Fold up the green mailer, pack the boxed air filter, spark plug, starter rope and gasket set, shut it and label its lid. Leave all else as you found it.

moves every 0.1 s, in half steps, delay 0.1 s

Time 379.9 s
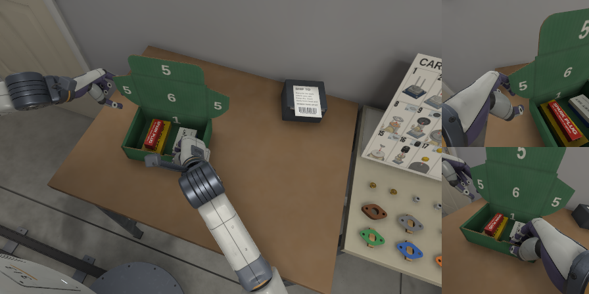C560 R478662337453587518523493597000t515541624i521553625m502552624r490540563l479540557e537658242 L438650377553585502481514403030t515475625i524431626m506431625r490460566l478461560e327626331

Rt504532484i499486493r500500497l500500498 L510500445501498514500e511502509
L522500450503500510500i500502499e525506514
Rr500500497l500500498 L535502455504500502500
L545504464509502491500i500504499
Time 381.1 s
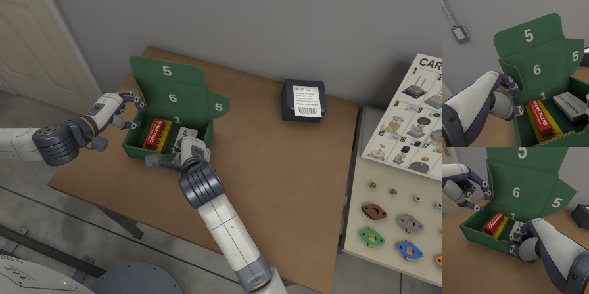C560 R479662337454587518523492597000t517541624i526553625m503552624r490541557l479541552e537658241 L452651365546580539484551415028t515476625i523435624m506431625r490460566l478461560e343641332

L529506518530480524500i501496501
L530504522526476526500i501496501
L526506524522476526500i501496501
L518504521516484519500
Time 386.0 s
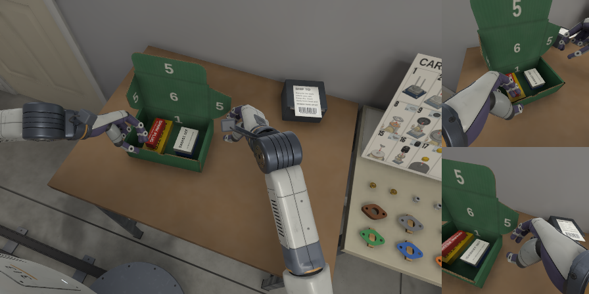C560 R515647353452585522524489596030t515524625i524569625m506569625r490540565l478539559e549645245 L454654343550583476470490405022t515472624i524435625m506434626r490460566l478461559e343636335

R456522552504500500500
R446520524
R471510508
L500500498
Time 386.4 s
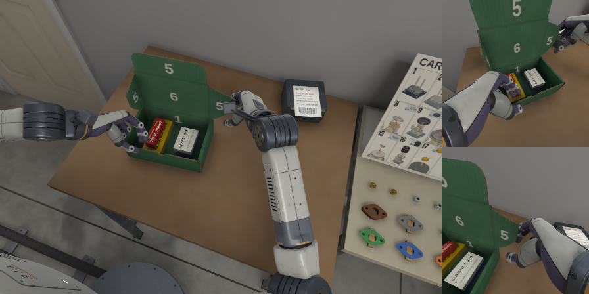C560 R512650364451584523523487596030t515524625i524569625m506569625r490540566l479539559e544647254 L454654343550583475470490405022t515472624i524435625m506434626r490460566l478461559e343636335

hold
hold
hold
hold
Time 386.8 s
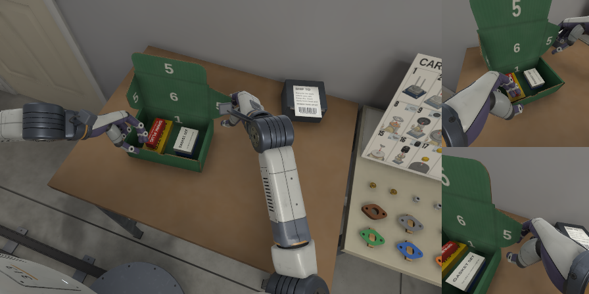C560 R512651364451584524523486596030t515524625i524569625m506569625r490540566l479539559e544647254 L454654343550583475470490405022t515472624i524435625m506434626r490460566l478461559e343636335

L498500500
hold
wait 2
L500516500t500495500i500505500m500506500
L500530500e493506492
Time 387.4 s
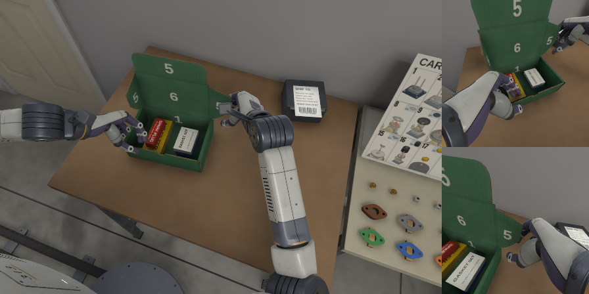C560 R512651364451584524523486596030t515524625i524569625m506569625r490540566l479539559e544647254 L454654343550583475470490405022t515472624i524435625m506434626r490460566l478461559e342636335

L500542498i500506500m500506500e491510489
L498540500t500496500i500506500m500506500
L500528500t500496500i500506500m500506500
Lt500496500i500506500m500506500
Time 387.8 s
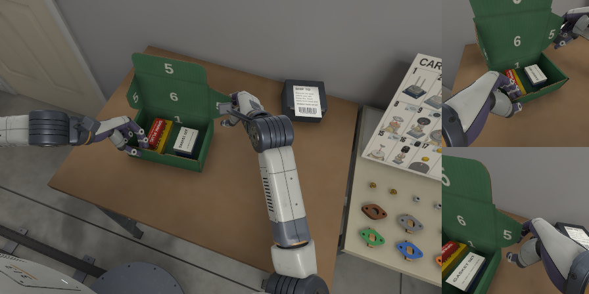C560 R512651364451584524523486596030t515524625i524569625m506569625r490540566l479539559e544647254 L454660343550583476470490405010t515467624i524441626m506442626r490460566l478461559e341638333

Lt500496500i500506499m500506499
R500502504 Lt500496500i500502499m500501499
Lt500496500
R500500498 L500516498t501489496i498506498m500506497r500499500
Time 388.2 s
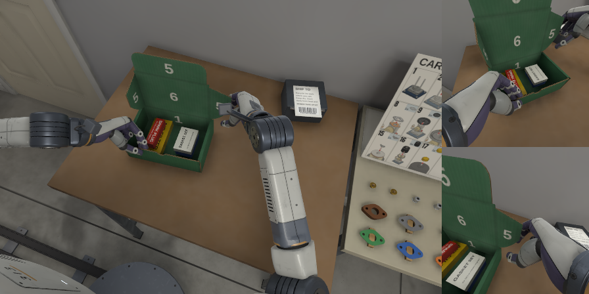C560 R512651364451584524523486596030t515524625i524569625m506569625r490540566l479539559e544647254 L454660343549584477470492405001t515463625i524447626m506447626r490461565l478461559e341638333

R495498482500500498500 L500524498t502479491i497512496m499513494r500499498l501500498
R489496463498500494500 L498530498t504470484i496517493m498517491r500500497
R482496453497502490500 L498530496r500500497l501500497
R474498454497502488500 L498530496t503469485r501500497
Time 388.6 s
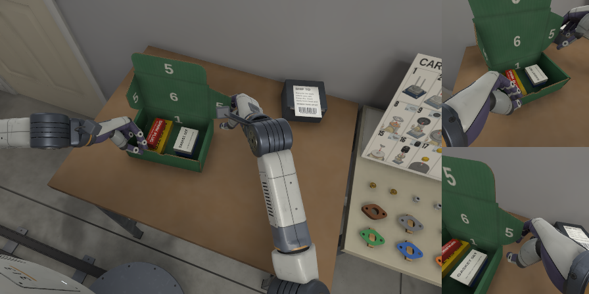C560 R511650359453585524523486596031t515524625i524570625m506569625r490540566l479539559e546647250 L454661344549584478470493405000t516462624i527450625m507450624r489461563l479460557e341638333

R461500463499502490500i499498500 Li492512494l501500498
R452500472502500494500 Lr501499497l501500498
R445504484510498503500i500495500
R442506497519496507500 Li498514494r500499497l500500498
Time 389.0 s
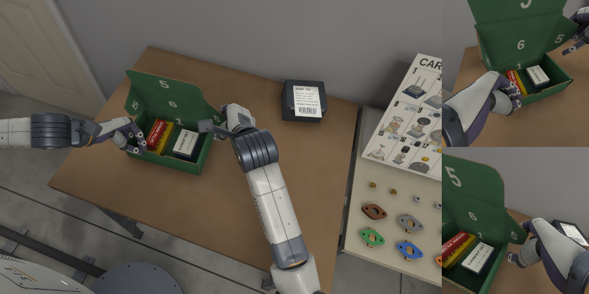C560 R505649352459588525524484596033t515524625i523574626m506569625r490540566l479539559e545649246 L454661343549585478469493405000t515463624i520451624m507451624r490460560l479460555e341638333

R444510508526496502500i501491499
R447508516533496491500i501489498 Lt504467484m498511494r500499498l500499498
R453510518535498481500i502485498
R457510515532502473500i503483498
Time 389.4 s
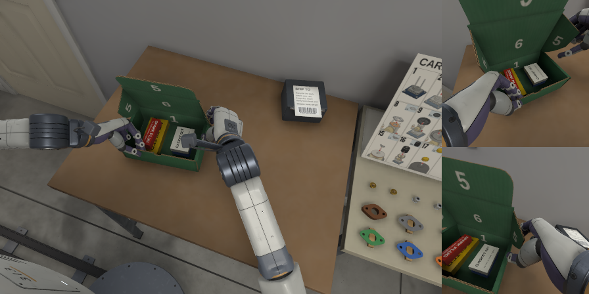C560 R498650354460583539525469592035t515524625i521578626m506569625r490540566l479539559e541654243 L453662343549584478471492405000t515464625i524452625m507452623r490460557l478460552e340638333

R465508515528506470500i503482497 Lt504467484i495512494r500498500l500499500
R477506518528510468500
R484508523524514468500i501498499 Li497514493l500499499
R484508527517518467500i501502500 Lr500498499
